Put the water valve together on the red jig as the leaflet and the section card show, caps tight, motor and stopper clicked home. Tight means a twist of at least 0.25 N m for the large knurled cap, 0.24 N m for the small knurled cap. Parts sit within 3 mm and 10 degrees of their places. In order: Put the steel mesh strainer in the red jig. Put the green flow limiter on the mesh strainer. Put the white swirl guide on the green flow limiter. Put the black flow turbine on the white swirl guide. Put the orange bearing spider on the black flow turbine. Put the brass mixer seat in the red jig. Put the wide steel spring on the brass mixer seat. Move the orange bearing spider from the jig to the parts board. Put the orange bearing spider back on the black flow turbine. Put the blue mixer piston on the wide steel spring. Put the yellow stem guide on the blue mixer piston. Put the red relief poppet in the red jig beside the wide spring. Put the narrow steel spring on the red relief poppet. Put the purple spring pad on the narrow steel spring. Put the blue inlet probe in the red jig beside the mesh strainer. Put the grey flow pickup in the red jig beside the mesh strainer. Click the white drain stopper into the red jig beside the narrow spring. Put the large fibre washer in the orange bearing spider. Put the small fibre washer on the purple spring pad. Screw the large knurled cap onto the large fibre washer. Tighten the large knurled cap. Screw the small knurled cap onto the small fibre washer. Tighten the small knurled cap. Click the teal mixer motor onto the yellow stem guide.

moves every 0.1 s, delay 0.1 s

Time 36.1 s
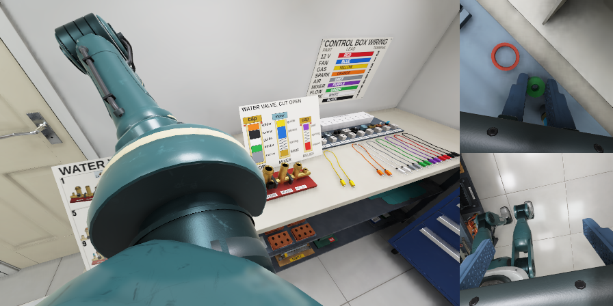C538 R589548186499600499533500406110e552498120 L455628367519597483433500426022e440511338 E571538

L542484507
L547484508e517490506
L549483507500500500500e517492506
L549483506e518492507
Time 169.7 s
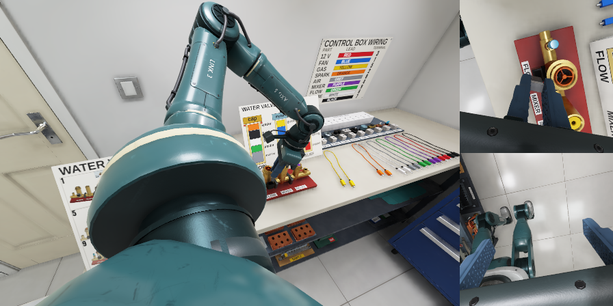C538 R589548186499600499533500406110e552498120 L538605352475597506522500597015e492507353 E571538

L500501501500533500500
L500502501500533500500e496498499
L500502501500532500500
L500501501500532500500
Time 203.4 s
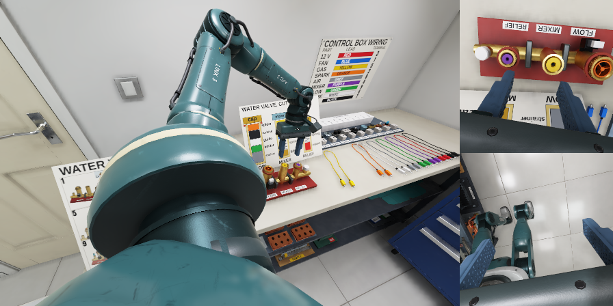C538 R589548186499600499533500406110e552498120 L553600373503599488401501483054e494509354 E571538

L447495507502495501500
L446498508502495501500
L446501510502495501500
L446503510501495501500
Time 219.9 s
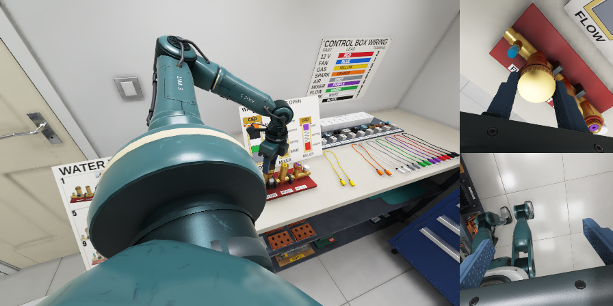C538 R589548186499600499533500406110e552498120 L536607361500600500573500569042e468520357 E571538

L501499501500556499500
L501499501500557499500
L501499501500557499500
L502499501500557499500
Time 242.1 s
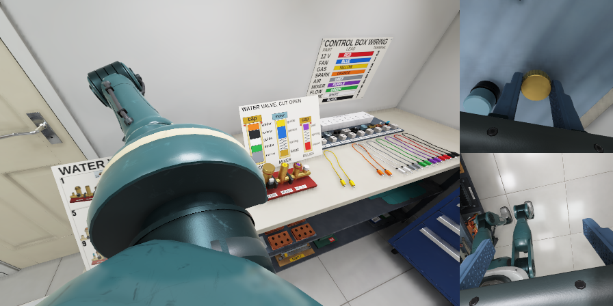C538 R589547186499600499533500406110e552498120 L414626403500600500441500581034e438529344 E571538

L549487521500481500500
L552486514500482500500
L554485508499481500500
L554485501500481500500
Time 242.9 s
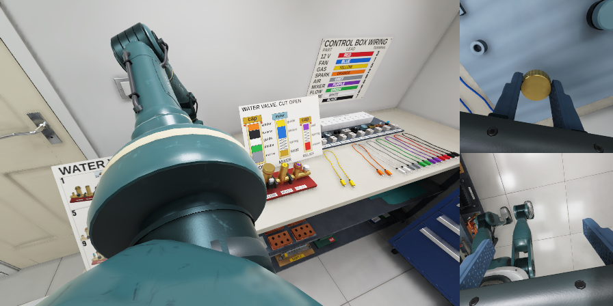C538 R589547186500600499533500406110e552498121 L458615408499600500407499537034e454514349 E571538

L552487481500481499500
L550487478500481500500
L550488477499481500500
L550489477499481500500
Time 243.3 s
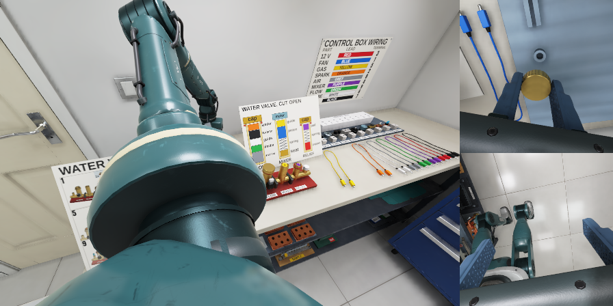C538 R589547186500600499533500406110e552498121 L480609400500600501401500510034e463504347 E571538

L550490476499481500500
L550491475500480500500
L550492475500480500500
L550492476499481500500e533488493
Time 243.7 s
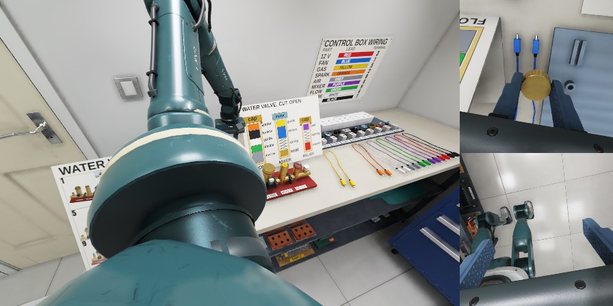C538 R589547186500600499533500406110e552498120 L502605390500600500402500482034e477495345 E571538

L550493477499481500500e526492495
L550494478500481500500e521497497
L551495479500482500500e519500499
L552495481500482500500e519504501
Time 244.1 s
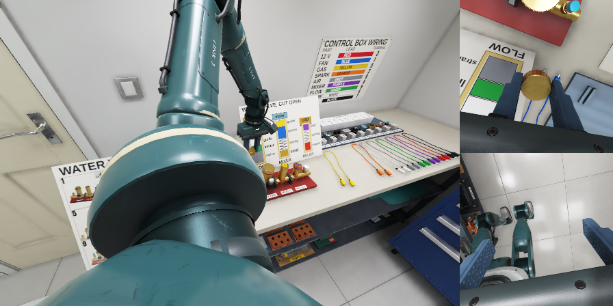C538 R589548186499600499533500406110e552498120 L524603380500600500410500456034e489491342 E571538

L553496483500484500500e519507504
L554498484500490500500e519513507
L554500486e519518510
L553501490e520522512
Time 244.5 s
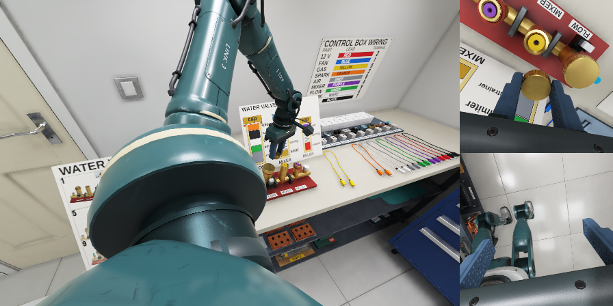C538 R589548186499600499533500406110e552498120 L547602373499600500420499440034e498494344 E571538

L550502494e520525513
L542504498e519524511
L531504501e516520507
L517503501
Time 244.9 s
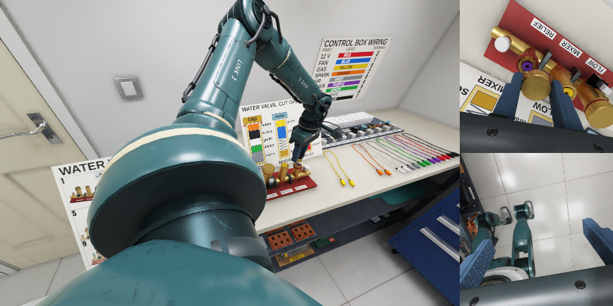C538 R588548186499600499533500406110e552498120 L566603371499600500420499439034e507504348 E571538

hold
hold
hold
L499505501
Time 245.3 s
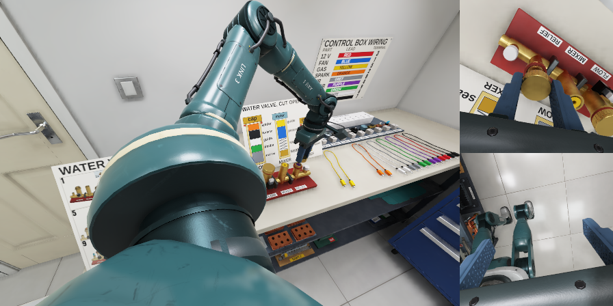C538 R589547186499600499533500406110e552498120 L569604371500600500420500439034e510507349 E571538

L498510502
L498513502
L500513501
L500512500
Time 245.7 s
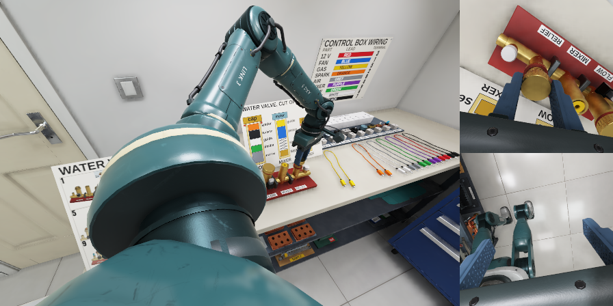C538 R589547186499600499533500406110e552498120 L568608371500600500420500439034e511508350 E571538

L500509499500503500500
L500505500500515500500
L500502500500529499500
L500502500499542499500
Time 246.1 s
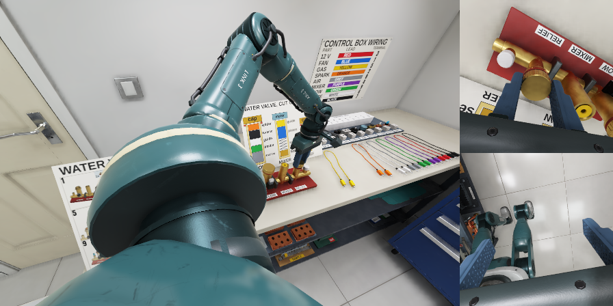C538 R589547186499600500533500406110e552498121 L568611371500600500413500452034e512511351 E571538

L500502500499550499500
L500502500500553499500
L500502500500555499500
L501502500500555499500
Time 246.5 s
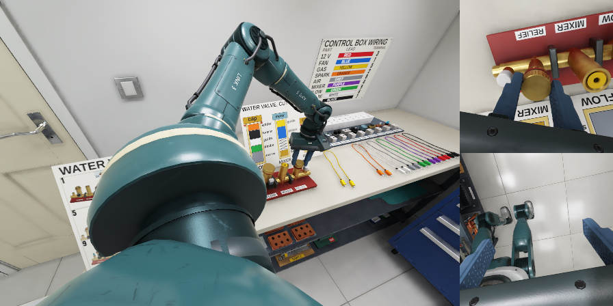C538 R589547186499600499533500406110e552498121 L568611371500600500402500521034e508514353 E571538

L501501500500554499500
L501501500499554499500
L501501500499555499500
L502501500499554498500
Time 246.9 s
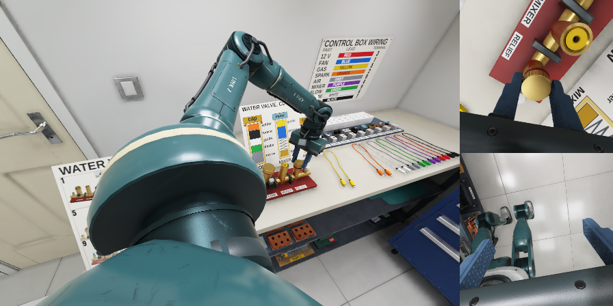C538 R589547186499600500533500406110e552498120 L568611372499600500446499584034e506518356 E571538

L502501500499554498500e492512506
L502501500499555498500
L502501500499555499500
L503501500499554499500
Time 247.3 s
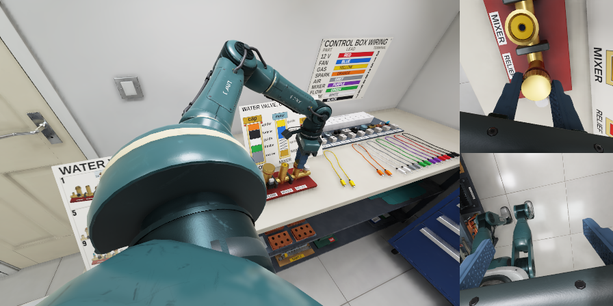C538 R589547186499600500533500406110e552498120 L568611372499600501521499598034e503521358 E571538

L503501500499554499500e501501500
L503501500499554499500
L503501500499554499500
L503501499499554499500e501500500
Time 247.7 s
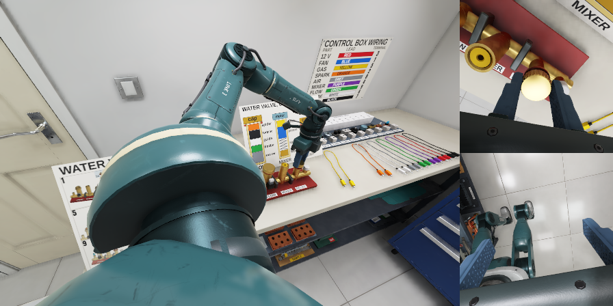C538 R589547186500600500533500406110e552498121 L568611372499600501584500554034e503522358 E571538

L503501499499555499500
L503501499499555499500e501501500
L503501499499554499500e502499499
L503501499499554498500
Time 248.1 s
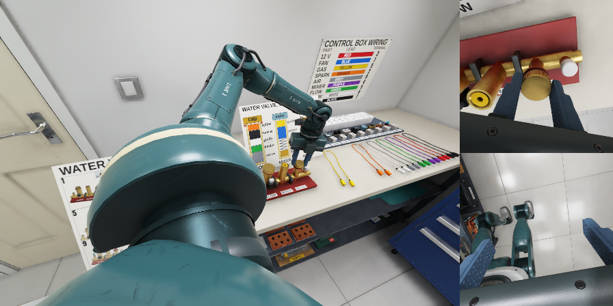C538 R589548186499600499533500406110e552498120 L568611372499600500598501478034e503523358 E571538

L503501499499553498500
L502501499499547498500
L502501499499538499500
L502501499500523499500
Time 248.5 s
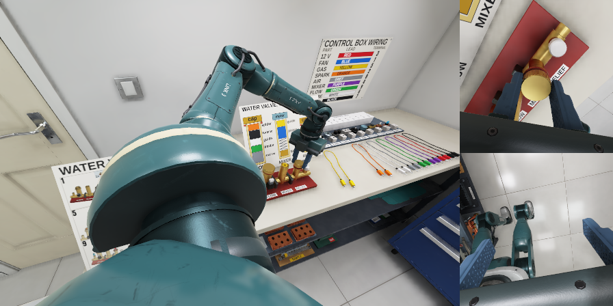C538 R589547186499600499533500406110e552498120 L568611372499600500560501420034e502524358 E571538

hold
hold
hold
L502501499499500499510
L502501499499500499509
